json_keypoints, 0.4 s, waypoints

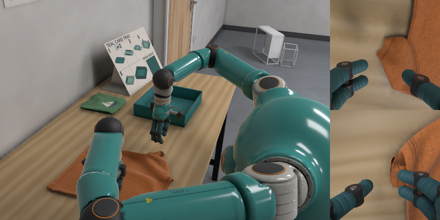R 432 -193 894, 0 -1 -100, 14 99 -1, 32, tips 0 -24 145, 12 25 146, -12 25 146. L 471 154 886, 1 1 -100, 0 -100 -1, 44, tips 0 31 146, 12 -30 147, -12 -30 147. Base. Camera 157 742 1548, 24 -84 -48, -96 -29 3
{"right": {"points": [432.4, -192.4, 1013.9, 428.2, -219.1, 894.2, 435.7, -167.8, 893.7], "thumb": [0.0, -24.3, 144.7], "index": [11.5, 24.6, 146.2], "middle": [-11.5, 24.9, 146.1]}, "left": {"points": [469.4, 152.7, 1006.0, 471.0, 121.8, 885.7, 470.9, 185.4, 886.2], "thumb": [0.0, 30.8, 145.6], "index": [11.5, -29.8, 146.6], "middle": [-11.5, -30.0, 146.6]}, "base": [0.0, 0.0, 0.000]}

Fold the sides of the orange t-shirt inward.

{"right": {"points": [428.0, -186.9, 996.4, 421.4, -205.5, 876.5, 433.4, -170.3, 876.2], "thumb": [0.0, -16.2, 144.0], "index": [11.5, 17.7, 145.8], "middle": [-11.5, 17.0, 145.9]}, "left": {"points": [455.4, 142.8, 970.6, 467.6, 113.3, 850.6, 446.2, 173.4, 850.6], "thumb": [0.0, 30.3, 145.6], "index": [11.5, -29.4, 146.5], "middle": [-11.5, -29.2, 146.6]}, "base": [-0.1, -0.2, 0.000]}
